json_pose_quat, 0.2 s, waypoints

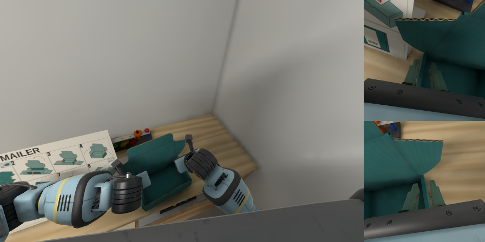R 427 -42 104, 57 23 -79, 38 -92 1, 24. L 352 160 94, 49 20 -85, 38 -93 0, 25. Base. Head -6 43. Camera 135 -9 616, 73 -8 -68, -11 -99 0
{"right": {"position": [0.427, -0.042, 0.104], "rotation": [0.061, -0.927, -0.186, -0.321], "gripper": 0.024}, "left": {"position": [0.352, 0.160, 0.094], "rotation": [0.055, -0.943, -0.185, -0.271], "gripper": 0.025}, "base": [0.000, 0.000, 0.000], "head": [-0.109, 0.751]}

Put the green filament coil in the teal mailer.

{"right": {"position": [0.429, -0.045, 0.113], "rotation": [0.060, -0.928, -0.187, -0.315]}, "left": {"position": [0.353, 0.160, 0.102], "rotation": [0.055, -0.945, -0.186, -0.264]}}
